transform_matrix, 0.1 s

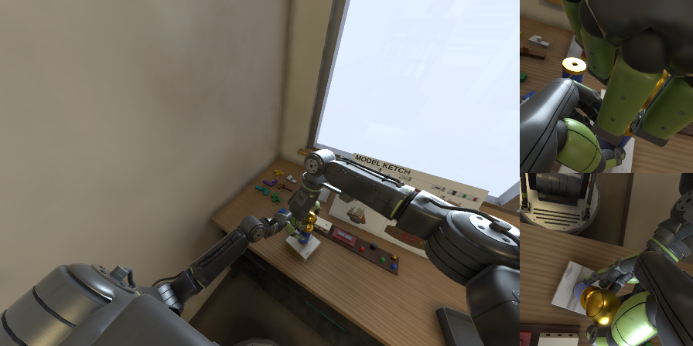R 497 54 181, 40 -26 -88, -74 47 -48, 49, tips 15 15 125, 24 78 125, 6 78 126, -10 40 66, -21 39 60. L 499 62 93, 17 -78 -61, -98 -20 -1, 33, tips 16 -21 124, 22 -70 126, 4 -68 125, -12 -63 122, -27 -66 109. Base. Head 27 39. Camera 99 40 677, 69 35 -64, 45 -89 0
right matrix: -0.539 -0.744 0.396 0.497 -0.842 0.470 -0.263 0.054 0.010 -0.476 -0.880 0.181; gripper: 0.049; thumb: 0.015 0.015 0.125; index: 0.024 0.078 0.125; middle: 0.006 0.078 0.126; ring: -0.010 0.040 0.066; little: -0.021 0.039 0.060
left matrix: 0.112 -0.980 0.165 0.499 -0.596 -0.199 -0.778 0.062 0.795 -0.012 -0.606 0.093; gripper: 0.033; thumb: 0.016 -0.021 0.124; index: 0.022 -0.070 0.126; middle: 0.004 -0.068 0.125; ring: -0.012 -0.063 0.122; little: -0.027 -0.066 0.109
base: 0.000 0.000 0.000
head: 0.471 0.687

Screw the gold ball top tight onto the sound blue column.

right matrix: -0.066 -0.882 0.467 0.497 -0.998 0.050 -0.046 0.053 0.017 -0.469 -0.883 0.181; gripper: 0.048; thumb: 0.015 0.014 0.125; index: 0.024 0.079 0.125
left matrix: 0.115 -0.980 0.161 0.498 -0.599 -0.198 -0.776 0.061 0.792 -0.007 -0.610 0.089; gripper: 0.018; thumb: 0.015 -0.042 0.119; index: 0.020 -0.055 0.122; middle: 0.005 -0.063 0.123
head: 0.468 0.687
